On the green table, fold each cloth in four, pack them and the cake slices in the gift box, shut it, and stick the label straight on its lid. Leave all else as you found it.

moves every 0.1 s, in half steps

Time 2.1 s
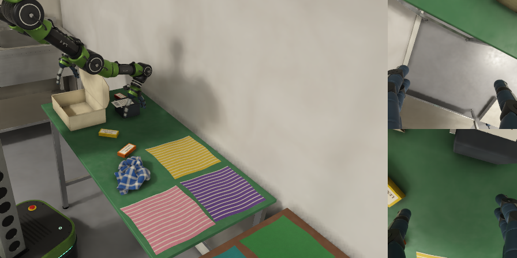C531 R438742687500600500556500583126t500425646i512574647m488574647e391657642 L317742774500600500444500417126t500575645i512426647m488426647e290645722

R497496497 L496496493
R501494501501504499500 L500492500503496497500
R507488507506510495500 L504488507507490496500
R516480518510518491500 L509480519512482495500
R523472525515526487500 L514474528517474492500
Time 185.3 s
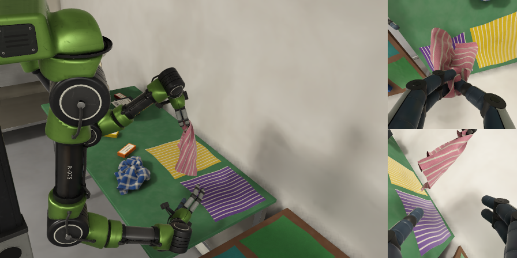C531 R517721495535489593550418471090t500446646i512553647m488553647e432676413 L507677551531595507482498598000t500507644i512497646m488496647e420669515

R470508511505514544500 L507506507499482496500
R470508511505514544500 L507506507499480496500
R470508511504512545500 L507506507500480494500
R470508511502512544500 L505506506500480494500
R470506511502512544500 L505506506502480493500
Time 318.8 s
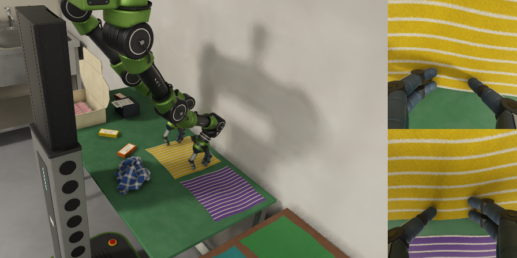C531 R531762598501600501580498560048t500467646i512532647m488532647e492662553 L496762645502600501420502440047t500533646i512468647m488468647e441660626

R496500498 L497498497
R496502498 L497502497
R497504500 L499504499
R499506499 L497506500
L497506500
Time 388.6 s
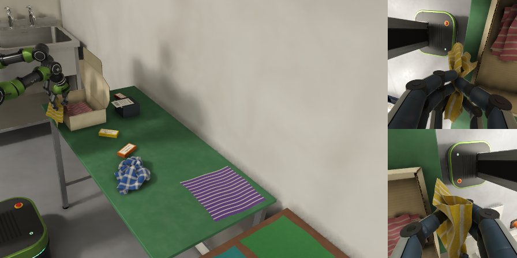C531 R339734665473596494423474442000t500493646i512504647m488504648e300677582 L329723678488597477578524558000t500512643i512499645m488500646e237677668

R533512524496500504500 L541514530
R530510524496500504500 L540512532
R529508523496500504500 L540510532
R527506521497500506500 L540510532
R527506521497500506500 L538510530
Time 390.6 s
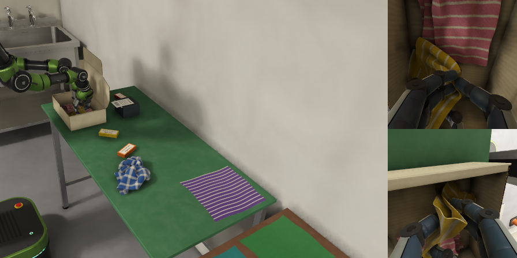C531 R361749682468594490424468443000t500493646i512504647m488504648e318670609 L359745701503599488580505560000t500512643i512499645m488500646e261672675

R527534518505500493500 L525540521516498480500
R529534520506500492500 L525538521516498480500
R530534518506500492500 L523534519516500480500
R525528515505500493500 L518528516515500481500
R518520511506500495500 L514520512511500485500
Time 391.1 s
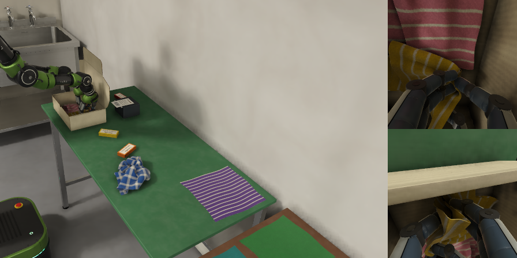C531 R368757687472596493423473442000t500493646i512504647m488504648e324666615 L365754705518598499579486559000t500512643i512499645m488500646e262672675

R510512505 L507512507508500490500
L503504503
hold
hold
hold
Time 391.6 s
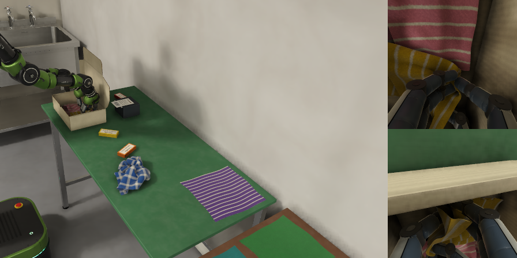C531 R370759688474596495423476442000t500493646i512504647m488504648e325665617 L366755706522598502579481559000t500512643i512499645m488500646e262672675

R492492494501500499500 L493488498500500503500
R485484489502500496500 L487474495497500506500
R475470485503502494500 L481454491495498510500
R471458480505502493500 L475438488492498512500
R471448480506500492500 L472428485492500512500
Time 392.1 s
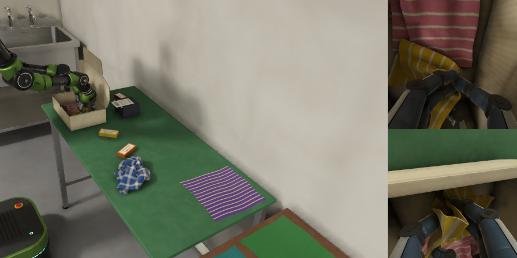C531 R367754687477597497421480442000t500493646i512504647m488504648e320669611 L363748705517599499579487560000t500512643i512499645m488500646e259673674

R478446485506500492500 L474424483492500512500
R483444491506500492500 L474426483494500511500
R489442494506500492500 L474426483492500510500
R492440497506500492500 L474424483494500508500
R493436498506500492500 L474424483495500507500
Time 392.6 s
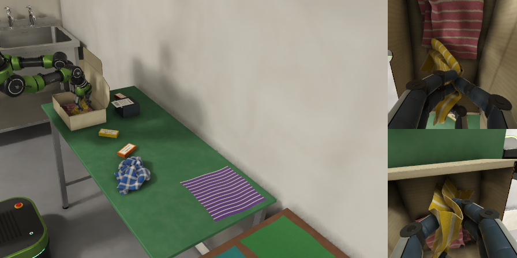C531 R364742685483599502420488441000t500493646i512504647m488504648e313673602 L358733701510599494580495560000t500512643i512499645m488500646e254674673

R493434498506500492500 L474424483495500507500
R493432495506500492500 L477422483495500507500
R494430497506500492500 L478422485
R494428497505500493500 L479422486
R493428498503500494500 L481424488
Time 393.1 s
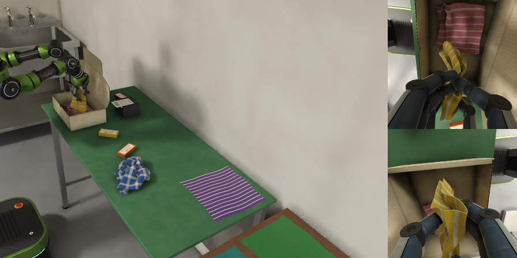C531 R363727685489599506420495441000t500493646i512504647m488504648e310675598 L353717698507599492580499560000t500512643i512499645m488500646e252675672

R493424498503500494500 L484424488
R493422498503500494500 L484424488
R493424498503500494500 L485426489
R494434497504500496500 L488436492
R494448497 L490450495
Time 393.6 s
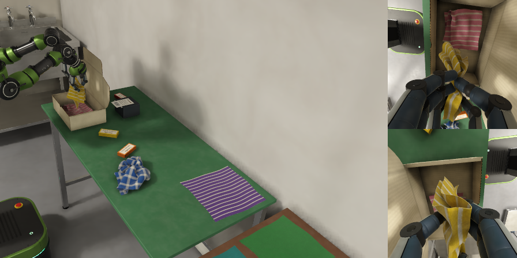C531 R362713685493599508419499441000t500493646i512504647m488504648e309675597 L351703697507599492580499560000t500512643i512499645m488500646e253675672

R497468497 L494470497
hold
hold
hold
hold
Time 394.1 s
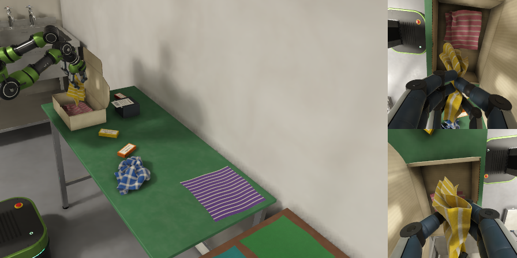C531 R362709685493599509419500441000t500493646i512504647m488504648e309675597 L350699696507599492580500560000t500512643i512499645m488500646e254675672

B500497500
B500490500
B500481500
R502500493 L502498493 B500471500
B500461500
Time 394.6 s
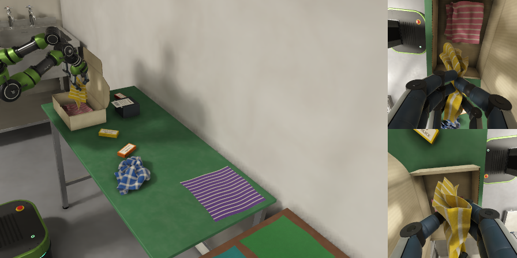C531 R366709680493599509419500441000t500493646i512504647m488504648e313675591 L354699691507599491580500560000t500512643i512499645m488500646e258675666

B500453500
B500447500
B500443500
B500439501
R497498500 B500437501
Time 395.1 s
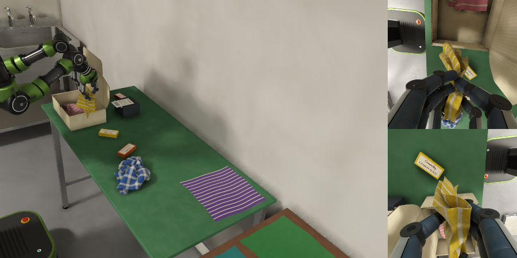C531 R384709656493599509420500441000t500493646i512504647m488504648e331675568 L372699667507599492580500560000t500512643i512499645m488500646e276675642

B500437500
B500438500
B500441500
B500445500
B500451500
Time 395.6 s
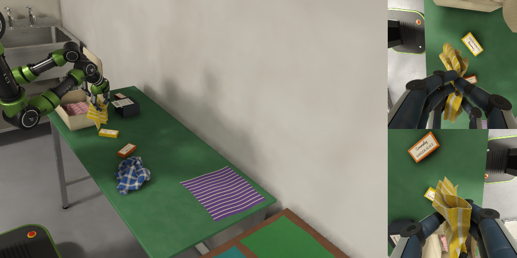C531 R406709627493599509420500441000t500493646i512504647m488504648e351675542 L394699638507599492580500560000t500512643i512499645m488500646e295675616

B500458500
B500466500
B500475500
B500485500
B500494500
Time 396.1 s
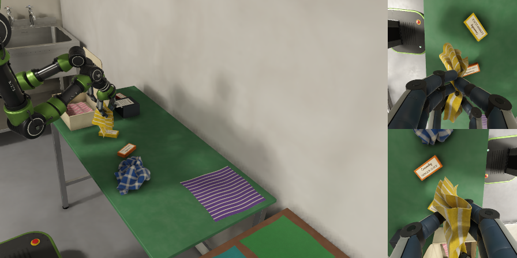C531 R415709616493599509420500441000t500493646i512504647m488504648e361675528 L402699627506599492580500560000t500512643i512499645m488500646e305675603

B500495500
B501490500
B502483500
B503476500
B504469499
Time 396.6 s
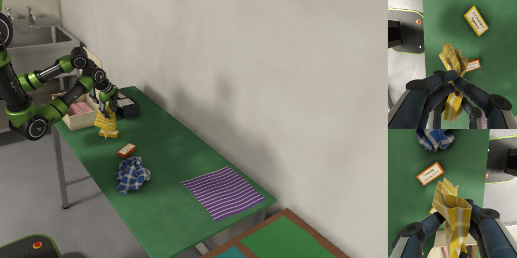C531 R419709610493599509420500441000t500493646i512504647m488504648e366675523 L407699622507599491580500560000t500512643i512499645m488500646e310675598

B505463499
B506458499
B506453500
B507449500
B507444499
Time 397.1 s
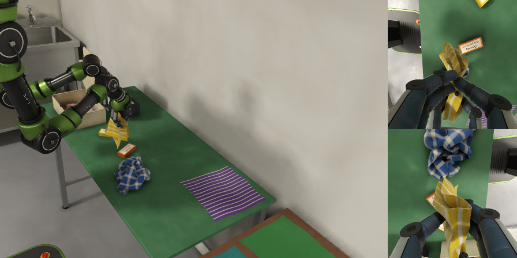C531 R438709592493599509419500441000t500493646i512504647m488504648e382675506 L426699604507599492580500560000t500512643i512499645m488500646e327675581

B507440499
B508438499
B509436499
B509434498
B508432499
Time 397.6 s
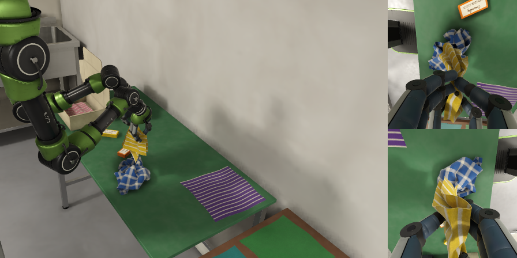C531 R463709566493599509419500441000t500493646i512504647m488504648e406675481 L451699577507599492580500560000t500512643i512499645m488500646e352675556

B508433499
B508434499
B508435499
B508436499
B508439499
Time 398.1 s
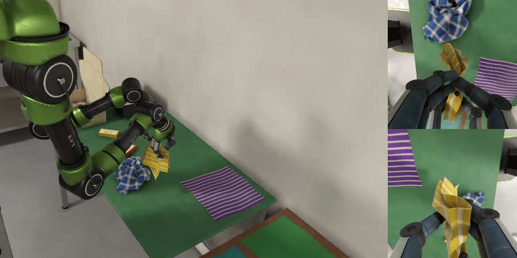C531 R488709539493599509419500441000t500493646i512504647m488504648e431675455 L476699551507599492581500559000t500512643i512499645m488500646e377675530

B508443499
B507447499
B506452499
B505457499
B505462500
